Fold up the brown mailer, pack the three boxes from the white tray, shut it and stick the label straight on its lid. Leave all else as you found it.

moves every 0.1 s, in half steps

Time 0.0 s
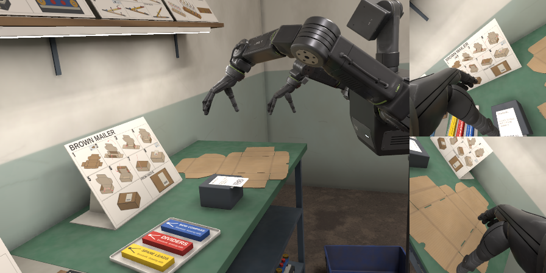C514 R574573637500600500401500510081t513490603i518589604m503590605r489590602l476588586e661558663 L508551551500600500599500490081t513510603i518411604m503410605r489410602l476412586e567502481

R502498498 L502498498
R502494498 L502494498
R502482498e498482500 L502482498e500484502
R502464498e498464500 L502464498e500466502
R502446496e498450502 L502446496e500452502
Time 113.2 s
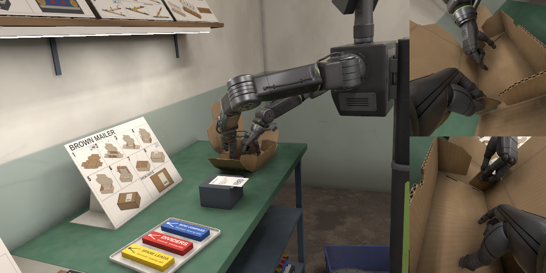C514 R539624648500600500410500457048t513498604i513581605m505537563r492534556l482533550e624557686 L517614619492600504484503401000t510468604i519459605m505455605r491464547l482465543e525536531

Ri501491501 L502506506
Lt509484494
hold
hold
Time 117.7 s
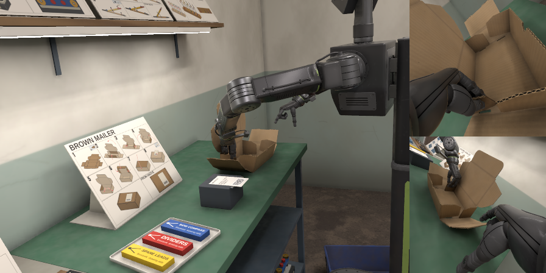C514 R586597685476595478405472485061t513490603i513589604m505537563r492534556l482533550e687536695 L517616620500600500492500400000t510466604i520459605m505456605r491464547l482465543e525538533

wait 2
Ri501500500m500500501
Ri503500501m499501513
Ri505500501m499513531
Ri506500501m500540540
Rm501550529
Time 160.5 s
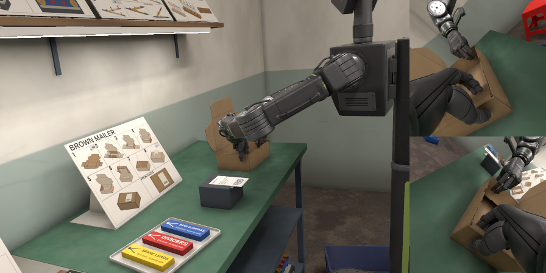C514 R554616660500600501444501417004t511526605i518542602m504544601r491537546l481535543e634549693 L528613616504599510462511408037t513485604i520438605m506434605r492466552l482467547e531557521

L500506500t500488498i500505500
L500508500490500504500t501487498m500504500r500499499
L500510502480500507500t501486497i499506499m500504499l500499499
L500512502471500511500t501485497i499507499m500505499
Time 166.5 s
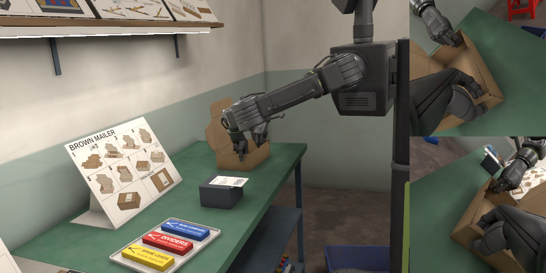C514 R554616660499600501444501417004t511527605i518543602m504544601r491537546l481535543e634549693 L527614615491598480463478410015t512475604i519449603m505445602r491464547l482465543e528551532

L496510494498500498500
L496512494502500498500
L496516494506500496500
L496522494508500496500
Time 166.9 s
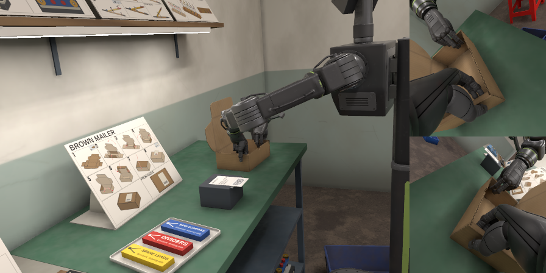C514 R554616660499600501444501417004t511527604i518543602m504544601r491537546l481535543e634549693 L527615614492598484462482409015t512475604i519449603m505445602r491464547l482465543e528552531

L496526494
L496530496t505471486i499509497m499509498r500499500
L496532496500500498500
L496536496500500498500
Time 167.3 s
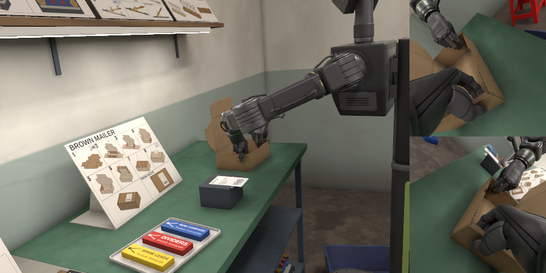C514 R554616660499600501443501418004t511527604i518543602m504544601r491537546l481535543e634549693 L527615615494599487461486409015t511475603i519449603m505445602r491464547l482465543e529553529

L494534494500498498500
L494534494
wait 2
L496532494496500500500
hold
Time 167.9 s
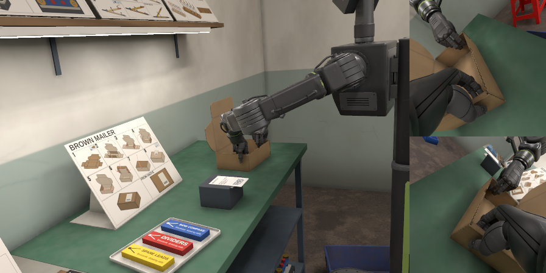C514 R555616660499600501443500418004t511527604i518543602m504544601r491537546l481535543e634549693 L527616615494599489462488409015t511475603i519449603m505445602r491464547l482465543e529554529

Lt504477491i499505499m500506499
Lt504482494i499502500m500503500
Lt503486496i500501500m500501501
L496528496t503489497i500501500m500501501
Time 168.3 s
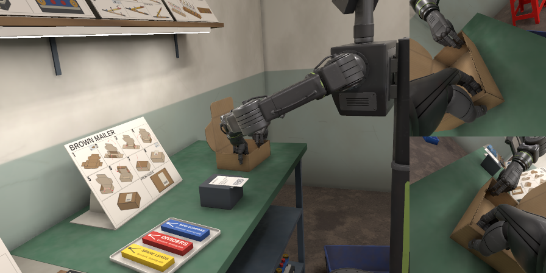C514 R555616660499600501443500417004t511527604i518543602m504544601r491537546l481535543e634549693 L527617615494599489461487409019t511475603i519446604m505442603r491463546l482464543e529554529

Lt503491498i500501500
L496522496t503492498i500501500m500502500
Lt503493498i500501500m500501500
Lt502494499i500500501
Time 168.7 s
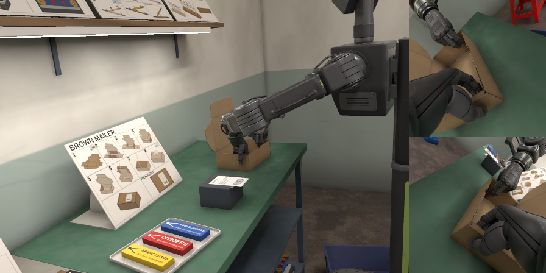C514 R555616660499600501444500417004t511527604i518543602m504544601r491537546l481535543e634549693 L527617615493599488461486409021t511476603i520445604m505442604r491464545l482464542e529554529

hold
Lt502494499m500500501
Lt502494499
Lt502495499r500500502
Ll500501501
Lr500500503
L496516494t502490498i499504499m500504499
L496502494502498494500t503479493i499510497m500509497r500501504l501500501
L496488494506500492500t505469487i498515495m499514495
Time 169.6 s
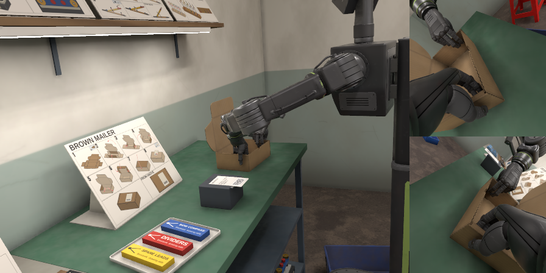C514 R555616660499600501444500417004t511527604i518543602m504544601r491537546l481535543e634549693 L527617615493599488461486409020t512476604i520444605m505442604r492464545l481465543e529554529

L496486494517500489500t505468485i498516494m499515494r500500502
L496486494525500487500t505468485i498516494m499516494l500500499
L496490494529498485500t506467484
L496494492529498487500
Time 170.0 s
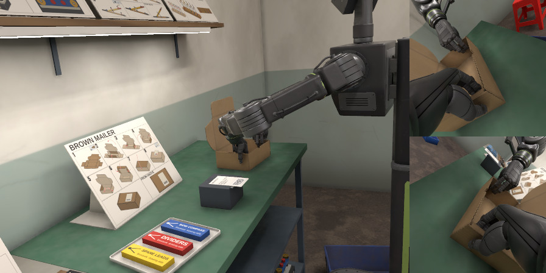C514 R555616660499600501443500418004t511527604i518543602m504544601r492537546l481535543e634549693 L527615614499600499460499408015t511475604i520448604m505446604r492463547l482465543e530555524

L494498494521498489500t506467483i498513495
L496500496m500512495
hold
hold
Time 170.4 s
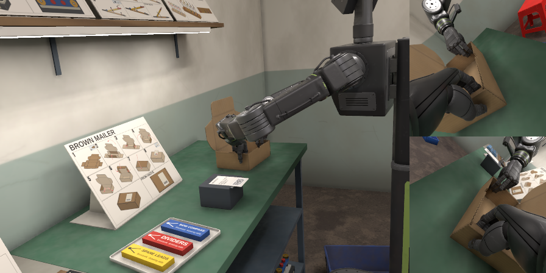C514 R555616660499600501443500418004t511527604i518543602m504544601r492537546l481535543e634549693 L527615614502600508460508409014t511474604i520449604m505446604r492463548l481465543e531557521

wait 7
Lt507467483r500501499
hold
hold
hold
L500504500488500503500
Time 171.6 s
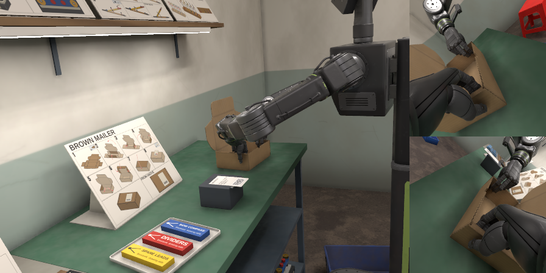C514 R554616660499600501443500418004t511527604i518543602m504544601r492537546l481535543e634549693 L527615614503600508460508409014t511474604i520448604m505446604r491463547l481465543e531557521

L500508502476502509500
L500512504465502514500e484476545
L502516504463500516500e484476551
L500516502469500513500
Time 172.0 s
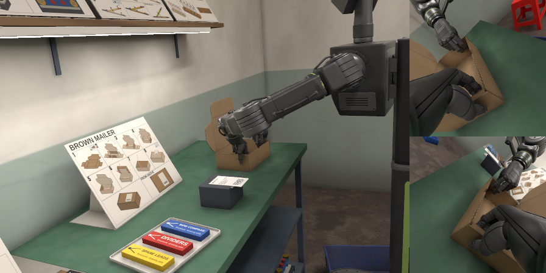C514 R554616660499600501444501417004t511527604i518543602m504544601r492537546l481535543e634549693 L527616614497600494459493409015t511474604i520449604m506445603r492464547l481465543e529554526

L500520500480500509500
L498522498492498504500i498511496
L496526496498498500500
L496526496500498498500t506467483i498512496
